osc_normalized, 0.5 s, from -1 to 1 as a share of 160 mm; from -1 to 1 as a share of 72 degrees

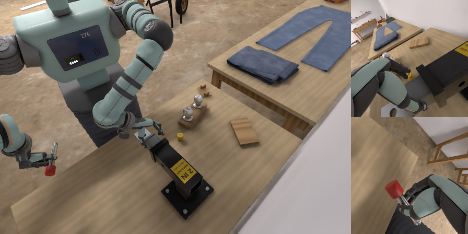R 377 -254 231, -8 55 -83, -31 -81 -50, 10, tips 13 27 104, 18 49 105, 4 49 104. L 462 64 171, 35 4 -94, 15 -99 1, 65, tips 12 -2 104, 18 -83 106, 3 -76 106. Base. Camera 844 -60 765, -55 33 -77, 56 83 -4

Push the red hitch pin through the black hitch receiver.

[-0.002, -0.002, 0.000, 0.000, 0.000, 0.000, 1.00, 0.000, 0.000, 0.000, 0.000, 0.000, 0.000, 0.000, 0.000, 0.000, -0.124, 0.267, 0.352, -0.034, 0.085, 0.332, -0.32, 0.002, -0.021, -0.001, -0.003, 0.068, 0.008, -0.001, 0.006, -0.003, 0.000, 0.000, 0.000]
